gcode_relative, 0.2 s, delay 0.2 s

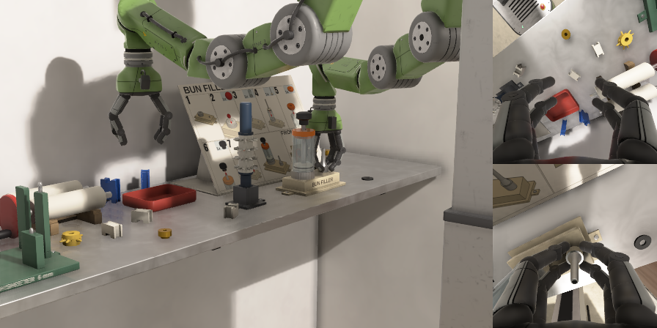R 517 -427 52, 0 0 -100, -48 -88 0, 13, tips 18 -14 147, 18 14 147, -18 15 147, -18 -14 147. L 617 134 194, 0 0 -100, 60 80 0, 60, tips 18 38 147, 18 -38 147, -18 -37 147, -18 37 147. Base. Camera -535 1252 466, 60 -77 -20, -79 -61 0

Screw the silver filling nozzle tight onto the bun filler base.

T1 G91 G1 X0.6 Y-0.2 Z-0.1 A0.0 B0.1 C-0.7 S1.1
T1 M100 (thumb) 0.0 2.6 0.0
T1 M100 (index) 0.0 -2.3 0.1
T1 M100 (middle) 0.0 -2.6 0.1
T1 M100 (ring) 0.0 2.7 0.0
T2 G91 G1 X0.0 Y0.0 Z0.0 A0.0 B0.0 C0.0 S60.7
